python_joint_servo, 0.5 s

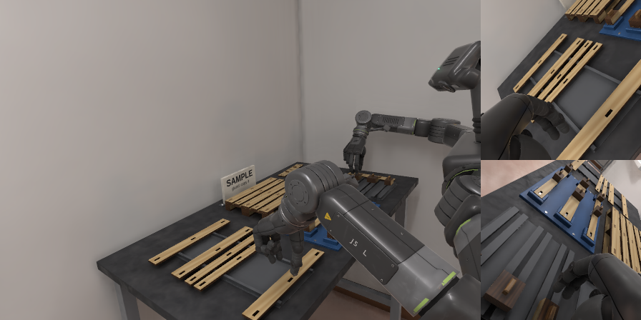R joints 98 63 -80 70 123 -91 -80, 515 -381 57, 0 1 -100, 0 100 1, 43, tips 15 18 124, 24 76 126, 7 76 126, -10 40 66, -22 39 59. L joints 122 110 -84 122 100 -79 -4, 336 451 129, 0 0 -100, -96 29 0, 41, tips 15 -19 125, 24 -75 126, 6 -75 126, -10 -40 66, -21 -39 60. Torso joints 172. Base. Camera 14 907 502, 65 -71 -27, -75 -66 -8
right.servo_j([1.704, 1.093, -1.396, 1.225, 2.153, -1.590, -1.401])
right.gripper.move(0.043)
right.move_thumb(0.015, 0.018, 0.124)
right.move_index(0.024, 0.076, 0.126)
right.move_middle(0.007, 0.076, 0.126)
right.move_ring(-0.010, 0.040, 0.066)
right.move_little(-0.022, 0.039, 0.059)
left.servo_j([2.137, 1.927, -1.474, 2.127, 1.748, -1.384, -0.062])
left.gripper.move(0.041)
left.move_thumb(0.015, -0.019, 0.125)
left.move_index(0.024, -0.075, 0.126)
left.move_middle(0.006, -0.075, 0.126)
left.move_ring(-0.010, -0.040, 0.066)
left.move_little(-0.021, -0.039, 0.060)
torso.move(0.172)
base.move(0.000, 0.000, 0.000)

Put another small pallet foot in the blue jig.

right.servo_j([1.694, 1.093, -1.397, 1.224, 2.146, -1.582, -1.408])
right.move_thumb(0.015, 0.017, 0.124)
right.move_index(0.024, 0.077, 0.126)
right.move_middle(0.006, 0.077, 0.126)
right.move_little(-0.021, 0.039, 0.059)
